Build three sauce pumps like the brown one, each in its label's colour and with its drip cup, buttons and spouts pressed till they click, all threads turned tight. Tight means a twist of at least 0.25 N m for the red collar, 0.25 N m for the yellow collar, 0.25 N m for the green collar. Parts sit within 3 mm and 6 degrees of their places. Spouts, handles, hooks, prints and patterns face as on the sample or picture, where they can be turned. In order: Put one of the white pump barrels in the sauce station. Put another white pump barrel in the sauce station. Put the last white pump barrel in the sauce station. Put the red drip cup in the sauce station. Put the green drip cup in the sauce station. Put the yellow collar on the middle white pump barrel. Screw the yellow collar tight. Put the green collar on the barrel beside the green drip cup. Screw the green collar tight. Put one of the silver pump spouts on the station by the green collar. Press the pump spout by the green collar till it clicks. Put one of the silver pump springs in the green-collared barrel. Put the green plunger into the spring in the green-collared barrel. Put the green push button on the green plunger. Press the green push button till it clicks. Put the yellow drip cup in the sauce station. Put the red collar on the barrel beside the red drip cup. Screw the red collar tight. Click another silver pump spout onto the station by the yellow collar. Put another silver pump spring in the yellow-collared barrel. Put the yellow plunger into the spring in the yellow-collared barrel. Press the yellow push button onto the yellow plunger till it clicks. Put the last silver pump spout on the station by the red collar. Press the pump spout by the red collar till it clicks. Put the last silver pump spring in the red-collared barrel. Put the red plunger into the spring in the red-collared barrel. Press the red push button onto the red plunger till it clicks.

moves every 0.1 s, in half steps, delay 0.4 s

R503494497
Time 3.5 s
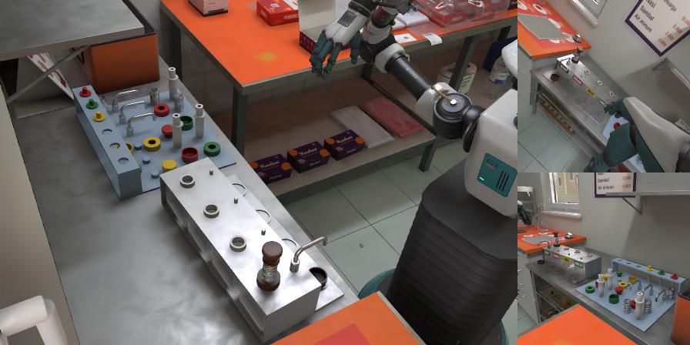C542 R561673538500600500423500436096t515488623i521606624m504606625r487607622l472604602e600687600

hold
Ri501500500r500489501l500498501
Ri502500500m501500500r500458494l502476507
Rm502500500r502437467l506446496
Rm502500500r503451448l507440468
R501492498i501500500l505464455
Rl501490466
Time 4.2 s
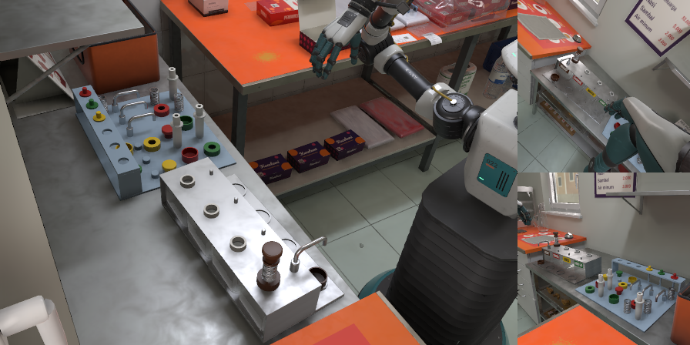C542 R561673538500600500423500436096t515488623i522605624m504606625r487588622l472596606e599688599

Rl500501485
Rr500501495
R503490497l500501497e498498499
R504480499e500490500
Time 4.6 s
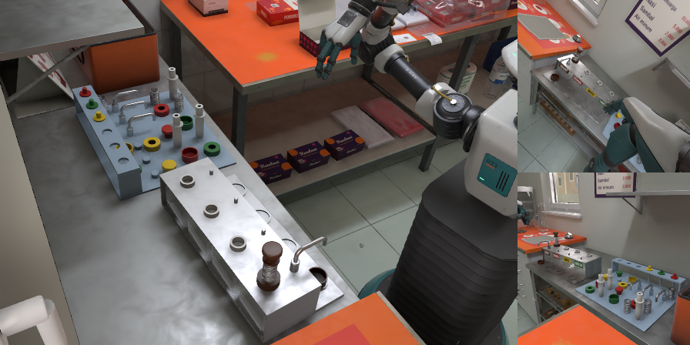C542 R561673538500600500423500436096t515488623i524605624m506606625r490539571l479538566e600687600

R506468500e503476503
R506456498e505464505
R505448496499500502500e509450508
R503440497e557410523
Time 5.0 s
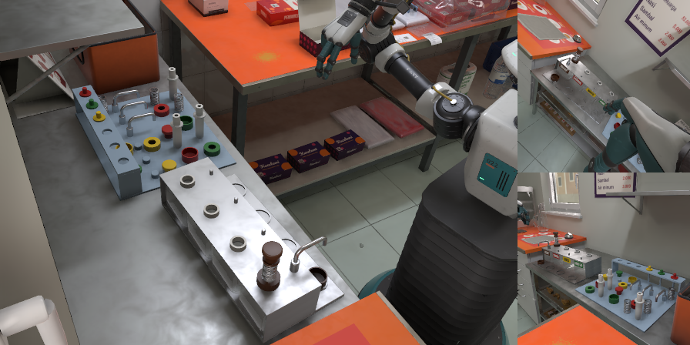C542 R561672538500600500423500436096t515488623i524605624m506606625r490540566l478539560e600686600

R503438497e576392526
R503440497e556404515
R503450495e510446505
R499454496e499456504
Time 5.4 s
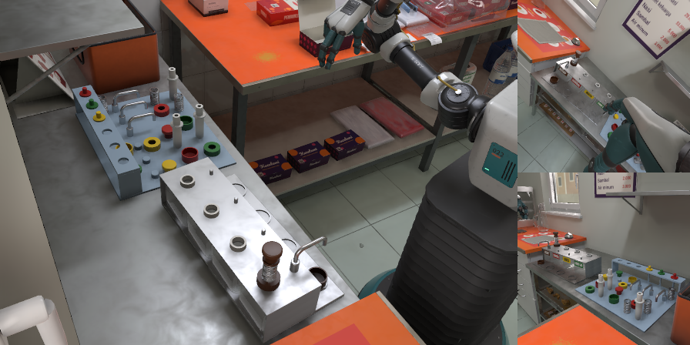C542 R562663539499600499423499436096t515488623i524605624m506606625r490540566l478539559e606673603

R499458496e497460503
R501456496e501456504
R503452495e507448504
R501452496e505450503
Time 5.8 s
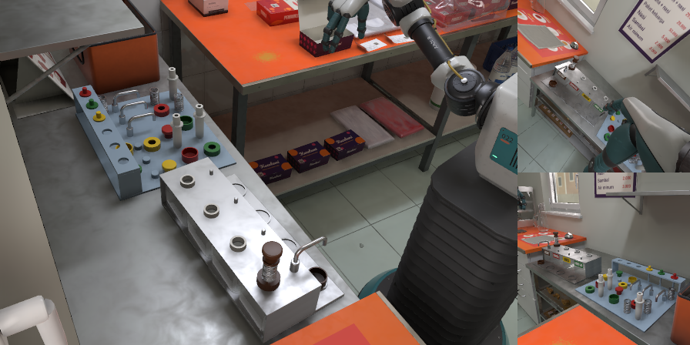C542 R562653539499600499423499436096t515488623i524605624m506606625r490540566l478539559e615657606

R501454496e497458503
R499454496e499454502
R498456494e501454502
R500458494e499458502
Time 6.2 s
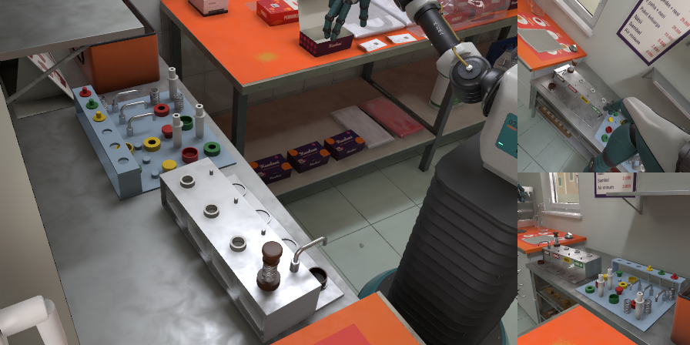C542 R562645539499600499423499436096t515488623i524605624m506606625r490540566l478539559e618645607

R500456494e501456502
R499454496e502452501
R499458496502500499500e497460503
R501458496e494462502
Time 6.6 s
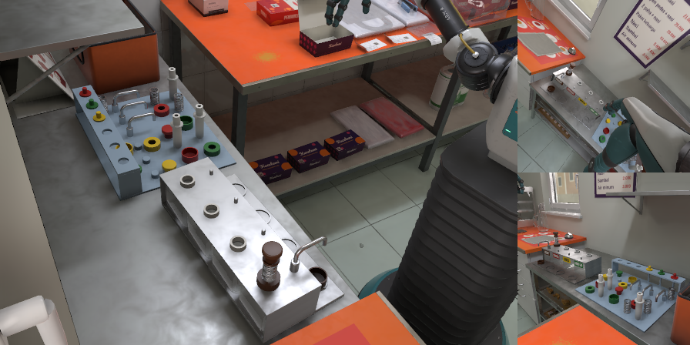C542 R562637539499600499423499436096t515488623i524605624m506606625r490540566l478539559e620634608

R500456494e494462502
R498452494e499456502
R498454494e496458501
R498458494e488470503
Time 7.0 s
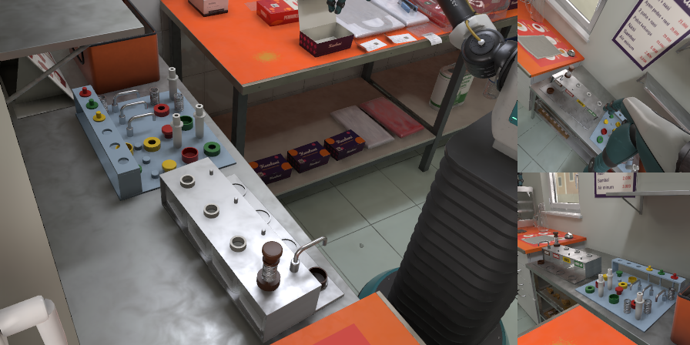C542 R562629539500600500423500436096t515488623i524605624m506606625r490540566l478539559e622623608

R498468494e466496506
R498480494e464510504
R498490494e478510502
Re492506500
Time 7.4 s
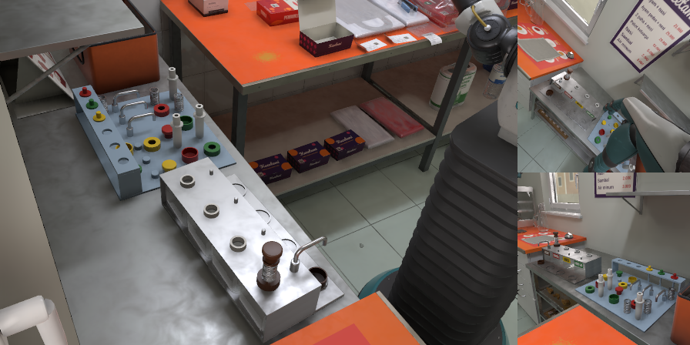C542 R562620539499600500423500436096t515488623i524605624m506606625r490540566l478539559e623613608

hold
hold
hold
hold
